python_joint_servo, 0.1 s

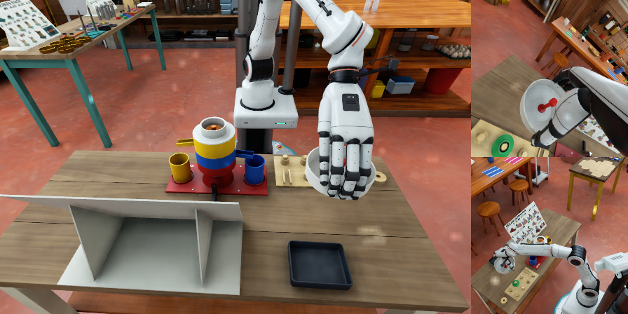R joints -18 16 90 -31 47 18, 704 188 908, -1 -1 -100, 100 -2 -1, 136, tips 21 -15 174, 30 159 170, 5 158 172, -18 154 170, -39 148 145. Torso joints 330. Camera 1170 -40 1328, -76 -5 -65, -5 100 -2
arm.servo_j([-0.321, 0.280, 1.575, -0.537, 0.827, 0.309])
arm.gripper.move(0.136)
arm.move_thumb(0.021, -0.015, 0.174)
arm.move_index(0.030, 0.159, 0.170)
arm.move_middle(0.005, 0.158, 0.172)
arm.move_ring(-0.018, 0.154, 0.170)
arm.move_little(-0.039, 0.148, 0.145)
torso.move(0.330)

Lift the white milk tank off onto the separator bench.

arm.servo_j([-0.382, 0.377, 1.517, -0.589, 0.794, 0.425])
arm.move_thumb(0.021, -0.001, 0.176)
arm.move_index(0.030, 0.151, 0.173)
arm.move_middle(0.005, 0.152, 0.174)
arm.move_ring(-0.018, 0.152, 0.171)
arm.move_little(-0.040, 0.153, 0.142)
